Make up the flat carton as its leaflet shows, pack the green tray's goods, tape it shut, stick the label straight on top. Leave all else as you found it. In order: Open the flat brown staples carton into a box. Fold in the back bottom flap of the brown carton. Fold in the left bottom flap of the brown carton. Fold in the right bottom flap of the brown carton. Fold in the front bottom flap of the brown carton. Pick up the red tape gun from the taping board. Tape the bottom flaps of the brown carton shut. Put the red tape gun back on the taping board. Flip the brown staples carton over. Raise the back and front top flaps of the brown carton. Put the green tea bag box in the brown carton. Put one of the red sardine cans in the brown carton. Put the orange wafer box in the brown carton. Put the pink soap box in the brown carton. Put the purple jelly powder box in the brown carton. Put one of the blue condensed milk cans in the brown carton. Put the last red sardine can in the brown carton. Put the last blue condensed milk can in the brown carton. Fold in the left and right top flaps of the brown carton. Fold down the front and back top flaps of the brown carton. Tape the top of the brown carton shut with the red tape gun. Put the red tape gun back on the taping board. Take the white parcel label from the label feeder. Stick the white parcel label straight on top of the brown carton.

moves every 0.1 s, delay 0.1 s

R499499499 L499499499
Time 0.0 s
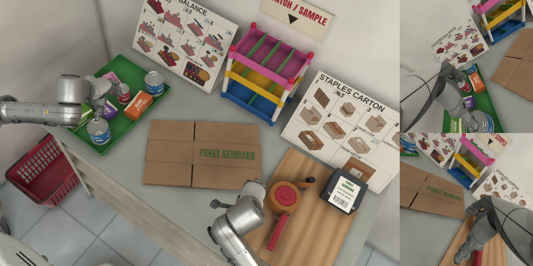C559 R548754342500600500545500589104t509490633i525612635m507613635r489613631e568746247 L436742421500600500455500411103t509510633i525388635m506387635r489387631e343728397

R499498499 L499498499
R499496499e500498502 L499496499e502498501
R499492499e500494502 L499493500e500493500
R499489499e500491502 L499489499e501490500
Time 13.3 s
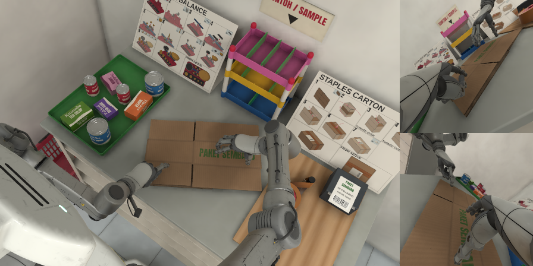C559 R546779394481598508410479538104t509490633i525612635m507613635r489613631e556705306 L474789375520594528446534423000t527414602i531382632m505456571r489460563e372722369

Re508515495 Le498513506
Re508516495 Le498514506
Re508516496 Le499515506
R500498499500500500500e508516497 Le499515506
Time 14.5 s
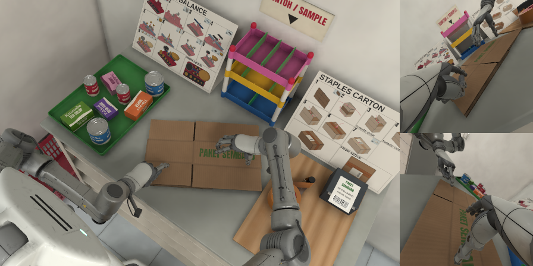C559 R546779394481598508410479538104t509490633i525612635m507613635r489613631e566723299 L474789375520594528446534423000t527414602i531382632m505456571r489460563e370739375

Re500504503 L500500499
hold
hold
hold
R508500500 L500500490
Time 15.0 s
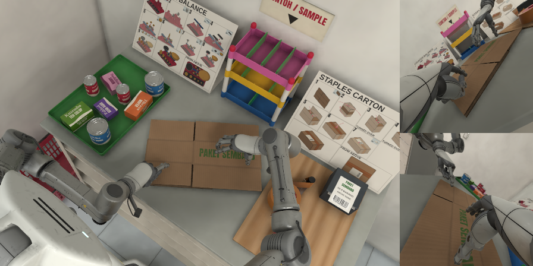C559 R546779394481598508410479538104t509490633i525612635m507613635r489613631e567725298 L474789375520594528446534423000t527414602i531382632m505456571r489460563e370741376

R519500501 L500501479
R532500503 L500502464e510518486
R541500504 L501502454e513523481
R536499503 L501502460e512520481
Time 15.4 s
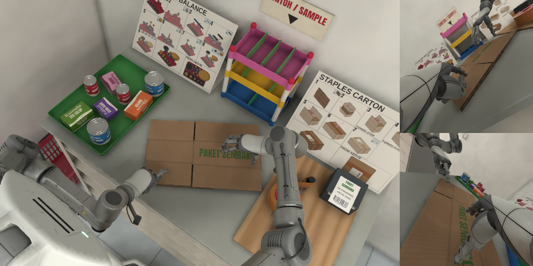C559 R556779395480598508410479538104t509490633i525612635m507613635r489613631e567721304 L474790365520594528446534423000t527414602i531382632m505456571r489460563e373748370

R524499501 L500501472e508513486
R511499500 L500501486
hold
L499500499
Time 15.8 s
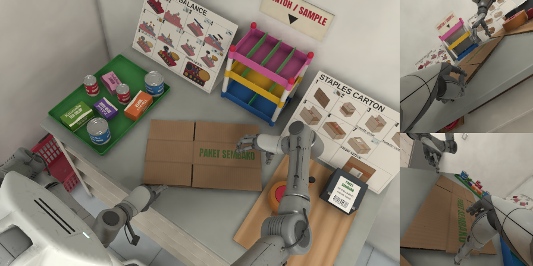C559 R565780396480598508410479538104t509490633i525612635m507613635r489613631e566717308 L474790355520594528446534423000t527414602i531382632m505456571r489460563e375752366

hold
hold
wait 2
R499499499
R499500500 L499500500
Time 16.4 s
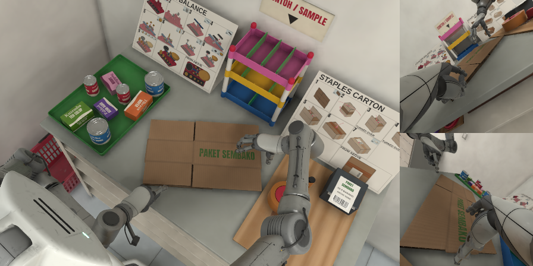C559 R565779396481598508410479538104t509490633i525612635m507613635r489613631e566717308 L474790355520594528446534423000t527414602i531382632m505456571r489460563e375752366

hold
hold
hold
R499504499 L499504500
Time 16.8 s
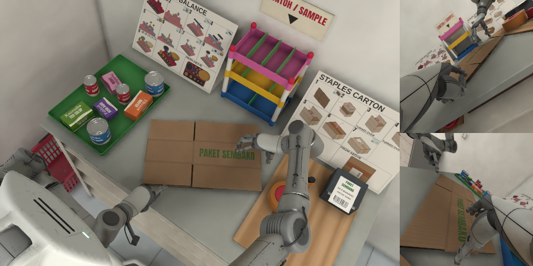C559 R565780396481598508410479538104t509490633i525612635m507613635r489613631e566717308 L474791355520594528446534423000t527414602i531382632m505456571r489460563e374752366

R498509499 L499510500
R497515499 L499515501
R497519499500501499500 L499518502e499500500
R497517500 L499516502e500499501
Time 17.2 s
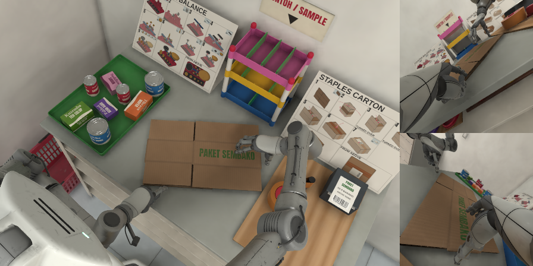C559 R565784397481598508410479538104t509490633i525612635m507613635r489613631e563717311 L473794355519594528446534423000t527414602i531382632m505456571r489460563e374752365

R498512499 L498512501e500499501
R497505499
R498503498 L499503500500500500500i500501500
hold
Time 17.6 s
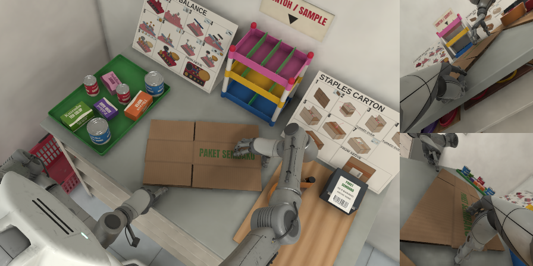C559 R564789397482598508410480539104t509489633i525612635m507613635r489613631e560717314 L473799356520594529446535423000t527414602i531379630m505456571r489460563e373752365

Rt500502501 Li500503501
R500502497t500503501 Li499504501
R500501497 L500497500i499504502
R499499497 L500494500i499505502
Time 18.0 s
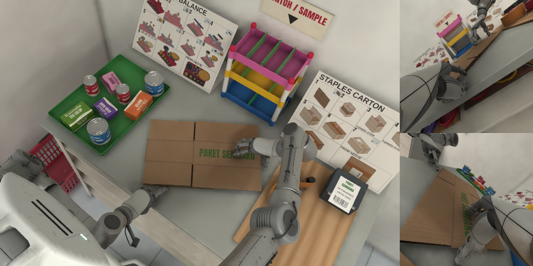C559 R564789397483598508410481539104t509489633i525612635m507613635r489613631e560717314 L473799356521593529446536423000t527414602i532379630m505456571r489460563e373752365

R499497497 L500493503
R499496496t500503501 L500494505
R498496496501499501500 L500497506i500499500
L500499505i500498499
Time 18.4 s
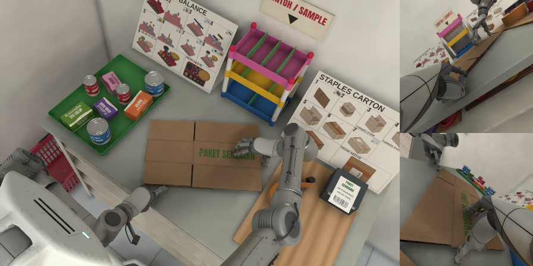C559 R564789397482598508410481539104t509490633i525612635m507613635r489613631e561718313 L473797357520594528446534423000t527414602i531384632m505456571r489460563e373751366

R498498498t500499500 L499502503
L499505501i500498499
L500507500
L500507500i500499500
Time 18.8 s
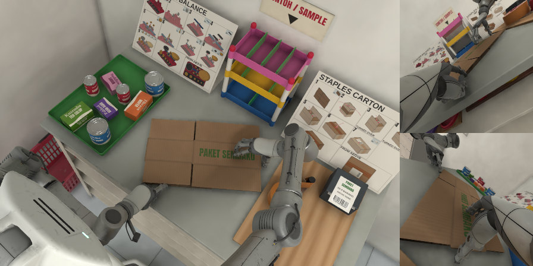C559 R564788397482598508410480538104t509491633i525612635m507613635r489613631e561718312 L473798359520594528446535423000t527414602i531382631m505456571r489460563e372751366

hold
L500504501
hold
L500503501i500503501
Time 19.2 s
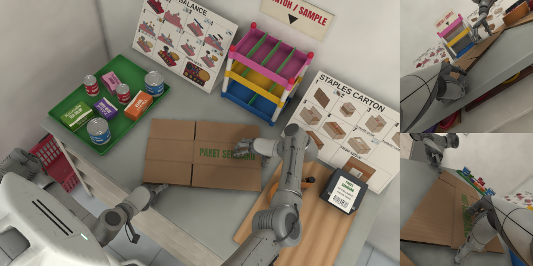C559 R564788397482598508410480538104t509490633i525612635m507613635r489613631e561718313 L473799359521593529447536424000t527414602i531379630m505456571r489460563e372751365

Li500503502
R498499499 Li500504502
R496499499500501500500
R493499499
R492498499
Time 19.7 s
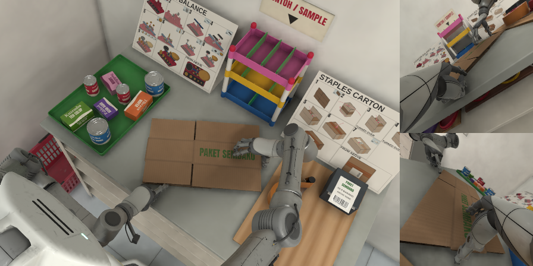C559 R563788397482598508410480539104t509490633i525612635m507613635r489613631e561719311 L473799359522593529447537424000t527414602i531379631m505456571r489460563e372751365

R493495500
R494492500500501500500
R495486500 Li501504501
R494480499t501505502
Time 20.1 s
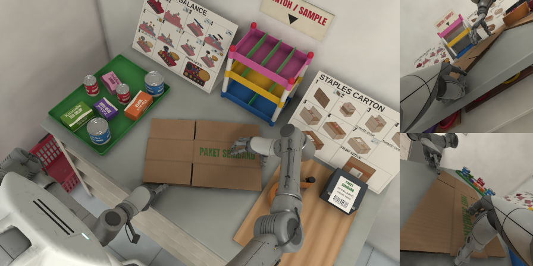C559 R561786397482598508410480539104t508486632i525612635m507613635r489613631e563720308 L473799359522593530447537424000t527414602i531380631m505456571r489460563e372751365

R492473499500500500500t501506502 Li501505502
R489468499500500499500t501508503 Li500506502
R485466500499500499500t501510503e511491493
R482466500499500499500t501511504
